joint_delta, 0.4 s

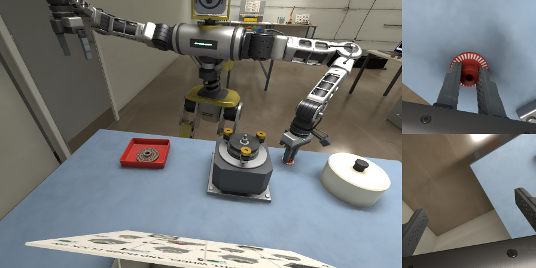R joints 131 79 -103 102 -76 115 -151, 351 -420 332, 0 0 -100, 7 100 0, 110. L joints 97 102 -128 123 71 -65 -105, 247 420 15, 0 -1 -100, 77 -64 1, 20. Torso joints 395. Base. Camera 875 290 498, -77 -29 -57, -37 93 2

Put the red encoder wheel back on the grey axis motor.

R499501499501499498500500 L490549641551566382473490 T501 B500500500
